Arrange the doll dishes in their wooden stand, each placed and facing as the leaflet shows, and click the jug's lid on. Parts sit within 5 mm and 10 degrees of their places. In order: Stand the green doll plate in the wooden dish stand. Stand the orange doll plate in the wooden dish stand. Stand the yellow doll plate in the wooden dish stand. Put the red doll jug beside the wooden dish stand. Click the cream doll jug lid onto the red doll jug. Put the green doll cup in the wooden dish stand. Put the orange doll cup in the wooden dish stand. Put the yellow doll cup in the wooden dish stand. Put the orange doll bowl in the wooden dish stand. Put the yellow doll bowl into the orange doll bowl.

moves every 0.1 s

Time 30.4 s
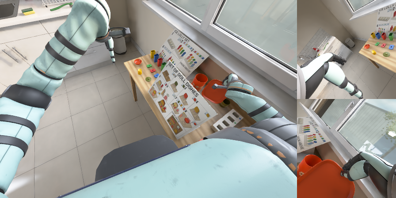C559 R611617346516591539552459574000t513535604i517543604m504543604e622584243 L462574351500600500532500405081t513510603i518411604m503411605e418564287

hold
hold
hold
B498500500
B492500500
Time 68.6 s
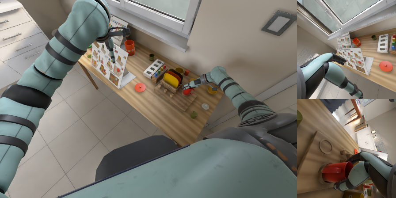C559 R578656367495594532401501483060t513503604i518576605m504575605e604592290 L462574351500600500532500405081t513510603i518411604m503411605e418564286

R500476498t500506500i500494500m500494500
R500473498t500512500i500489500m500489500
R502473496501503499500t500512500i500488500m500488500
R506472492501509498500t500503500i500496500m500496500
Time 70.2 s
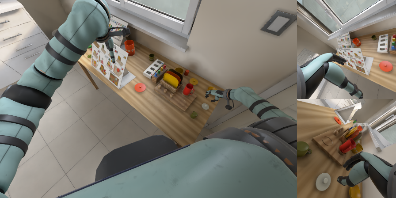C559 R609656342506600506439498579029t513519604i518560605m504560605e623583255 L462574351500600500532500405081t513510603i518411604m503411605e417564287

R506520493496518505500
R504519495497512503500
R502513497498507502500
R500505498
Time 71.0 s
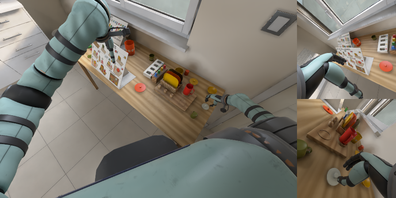C559 R611665340500600500457500590029t513519604i518560605m504560605e620587255 L462574351500600500532500405081t513510603i518411604m503411605e418564287

R498520496500496499500t500506499i500496499m500498499
R498521497t500500501i500499500m500499500
R499517498t500503500i500498500m500499500
R499509499t500500501i500500501m500499501
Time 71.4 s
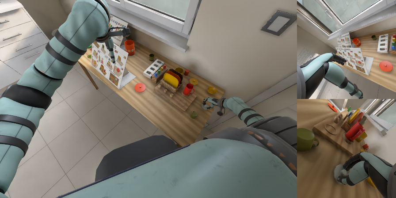C559 R610675339500600500454500589024t513522605i518558605m504559605e616594256 L462574351500600500532500405081t513510603i518411604m503411605e418564287

R499501499t500503499i500499500
Rt500507498i500497499m500498499
Rt500503500i500497500m500497500
Rt500502501i500497501m500495500
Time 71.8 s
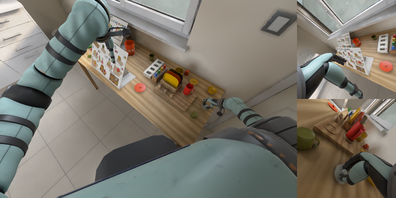C559 R610675339500600500454500589017t513526604i518555605m504556605e616594257 L462574351500600500532500405081t513510603i518411604m503411605e418564287

Rt500501501i500497501
Rt500503500i500495500m500495500
Rt500505500i500494500m500495500
Ri500494500m500495500
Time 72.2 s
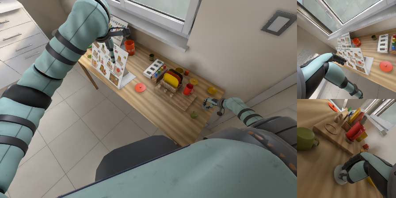C559 R611675339501600500454500589011t513527605i518551606m504552606e616594257 L462574351500600500532500405081t513510603i518411604m503411605e418564287

Rt500499500i500494500m500500499
Rt500502499m500498499
Rt500507498i500496498m500497499
Rt501513496i500495497m500496499
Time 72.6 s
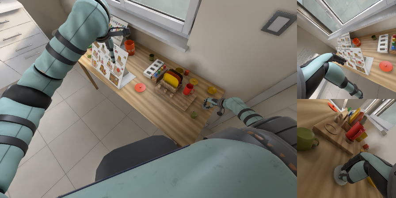C559 R611675339500600500454500589009t513527605i518548606m504550605e616594257 L462574351500600500532500405081t513510603i518411604m503411605e418564287

Rt501513496i500494497
Rt501511497i500495498
Rt500509498
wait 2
R500489499
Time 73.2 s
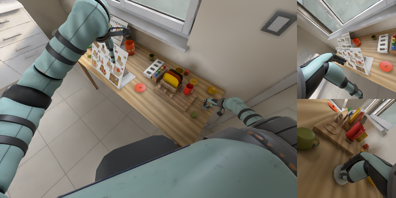C559 R610674339501600500454500589008t513528605i518547605m503551606e616594257 L462574351500600500532500405081t513510603i518411604m503411605e418564287

R499478499500499501500
R496472501500500500500t501510497m500495498
R493471504500502499500t501511496i499495498
R487474508500503499500t501512496i499494498
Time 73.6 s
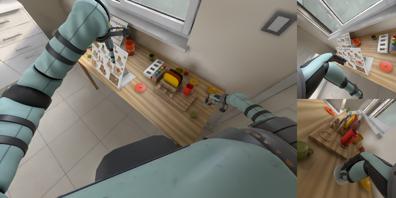C559 R608663340501600500455501589008t513529605i518547605m503551606e621587255 L462574351500600500532500405081t513510603i518411604m503411605e418564287

R481477513500505499500t501512496m501494498e505490509
R478475516500506499500e503493511
R478470519500508500500e501495512
R477464522501509502500e499498513
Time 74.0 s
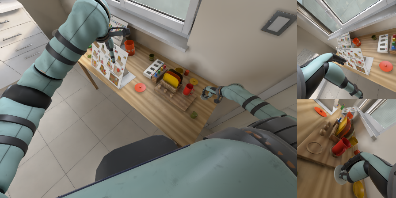C559 R599652348502600499465501594008t513529605i518548605m504551606e623583259 L462574351500600500532500405081t513510603i518411604m503411605e418565287

R475462525502511502500
R471466526502512502500
R467473525501513502500
R465484524500514501500
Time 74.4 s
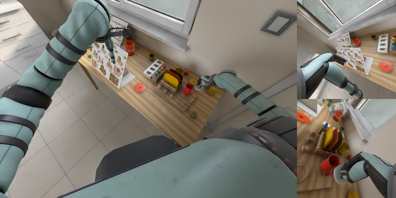C559 R586639360500600501483499599007t513529605i518548605m504551606e620585268 L462574351500600500532500405081t513510603i518411604m503411605e418564287

R467493522500513500500
R476502515500509500500
R486509507500505500500t500510497i499495498m500494497
R493507502500503500500t500509497
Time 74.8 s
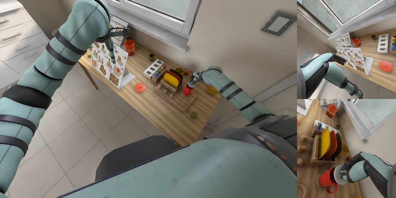C559 R578641366500600500495500600008t513529605i518548605m504551606e612593275 L462574351500600500532500405081t513510603i518411604m503411605e418564286

R498501499500501500500t500508498i499496499
R500499498m500495498
hold
hold
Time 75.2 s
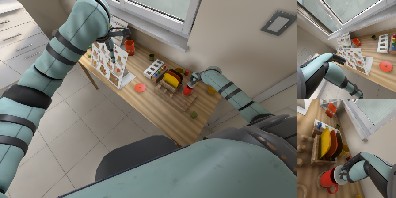C559 R577642366500600500496500600008t513528605i517548606m503550605e611594276 L462574351500600500532500405081t513510603i518411604m503411605e418564287

R498503500500499498500
R498508500500498497500
R498509499500499498500
R499507499
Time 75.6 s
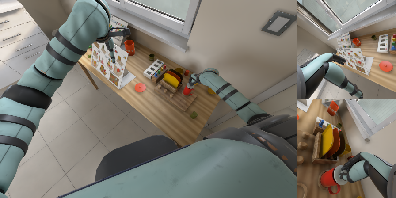C559 R577646366503600500494500600008t513528605i517548606m503550605e610595277 L462574351500600500532500405081t513510603i518411604m503411605e418564286

R499505499
R499504499
R500503499
R500502499
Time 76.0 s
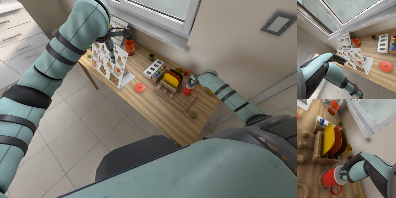C559 R577648367503600500494500600008t513528605i517548606m503550605e609596277 L462574351500600500532500405081t513510603i518411604m503411605e418564287

R500503499
R500504499t500511496i500495498m500495497
R500505499t500512496i500494498m500494497
hold
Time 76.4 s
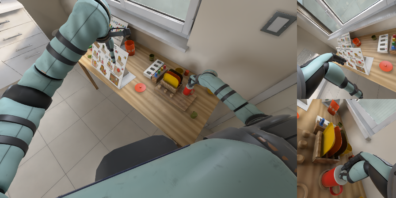C559 R577648367503600500494500600008t513528605i518547605m503550605e609596277 L462574351500600500532500405081t513510603i518411604m503411605e418565287

R500504498
hold
R500501498
R500499498
R500496499
R500495498
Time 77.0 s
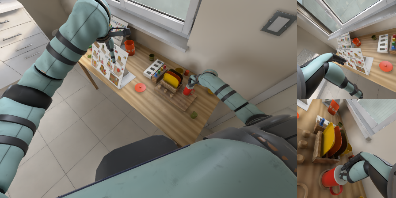C559 R577648367503600500494500600007t513528605i518547605m503550605e609596277 L462574351500600500532500405081t513510603i518411604m503411605e418564287

R499495498t499511497i499496499
Rt499509497i499497499m501496498
hold
hold
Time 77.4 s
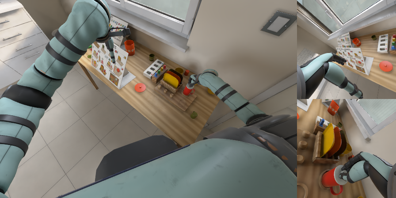C559 R577647367503600500494500600008t513529605i517548606m503550605e609596277 L462574351500600500532500405081t513510603i518411604m503411605e418564287

R500498499
hold
R500499499
R499500499
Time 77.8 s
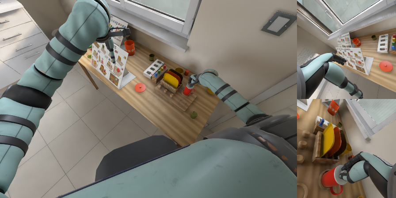C559 R577647367503600500494500600008t513529605i517548606m503551605e609596276 L462574351500600500532500405081t513510603i518411604m503411605e418564286

R499500499
R500500499t499507498i500497499m500496498
Rt500502500i500499500m500499500
Rt500499500i500501500m500501500
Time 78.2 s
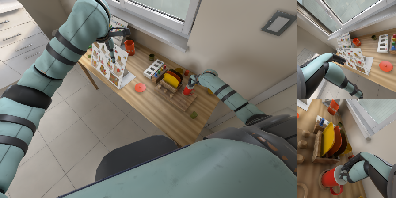C559 R577648367503600500494500600009t513528605i517548606m503551605e609596277 L462574351500600500532500405081t513510603i518411604m503411605e418564287

R499499498t500499500i500502500m500501500
Rt500498500i500502500m500502500
Rt500498500i500503500m500502500
Rt500494500i500508500m500506500
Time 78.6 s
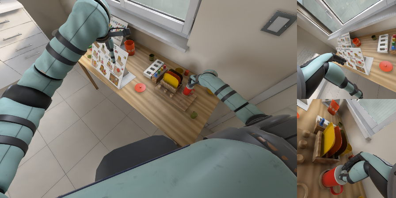C559 R577648367503600500494500600013t513526605i517550605m503554605e609596276 L462574351500600500532500405081t513510603i518411604m503411605e418564287

Rt500494500i500510500
Rt500494500i500509500m500503500
Rt500495500i500507500m501500500
R500497499m500499500
